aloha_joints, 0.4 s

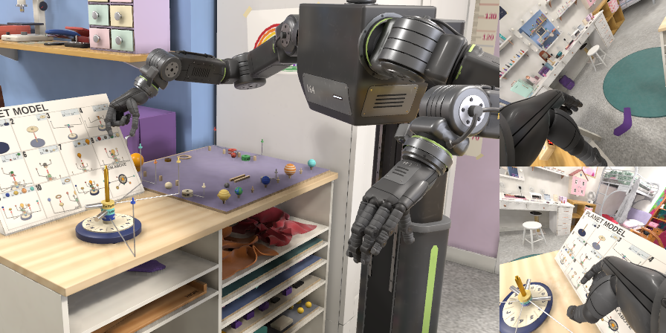R joints 1 68 -2 117 53 -60 65, 492 -352 209, 15 41 -90, 89 -45 -5, 26, tips 12 13 104, 12 66 105, 6 36 62, -8 34 55, -18 33 50. L joints 115 134 -113 134 66 -62 14, 287 470 217, 0 0 -100, -99 -17 0, 81, tips 13 10 103, 18 -89 104, 3 -90 105, -11 -90 102, -24 -88 86. Torso joints 810. Base. Camera 724 1076 525, -36 -89 -27, -93 37 2
[2.002, 2.344, -1.973, 2.342, 1.154, -1.082, 0.236, 1.00, 0.013, 0.010, 0.103, 0.018, -0.089, 0.104, 0.003, -0.090, 0.105, -0.011, -0.090, 0.102, -0.024, -0.088, 0.086, 0.015, 1.182, -0.040, 2.045, 0.933, -1.053, 1.140, 0.32, 0.012, 0.013, 0.104, 0.012, 0.066, 0.105, 0.006, 0.036, 0.062, -0.008, 0.034, 0.055, -0.018, 0.033, 0.050, 0.810, 0.000, 0.000, 0.000]

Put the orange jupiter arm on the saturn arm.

[2.002, 2.344, -1.972, 2.343, 1.153, -1.084, 0.237, 1.00, 0.013, 0.010, 0.103, 0.018, -0.089, 0.104, 0.003, -0.090, 0.105, -0.011, -0.090, 0.102, -0.024, -0.088, 0.086, -0.542, 1.116, 0.556, 1.946, 1.147, -0.960, 0.684, 0.32, 0.012, 0.012, 0.104, 0.013, 0.066, 0.105, 0.006, 0.036, 0.062, -0.008, 0.034, 0.055, -0.017, 0.033, 0.050, 0.810, 0.000, 0.000, 0.001]
